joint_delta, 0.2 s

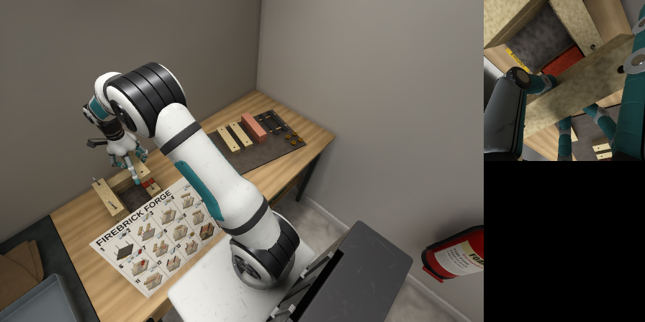R joints -7 41 85 0 54 97, 670 72 212, 0 0 -100, 0 -100 0, 48, tips 0 -30 146, 111 -37 131, 18 27 146, -18 27 146, -110 -37 131. Torso joints 781. Base. Camera -4 135 900, 43 -43 -79, -70 -71 0

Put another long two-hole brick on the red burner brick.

R500506501500493500485t500531482i500500500m486475485r514474485l500500500 B500500500
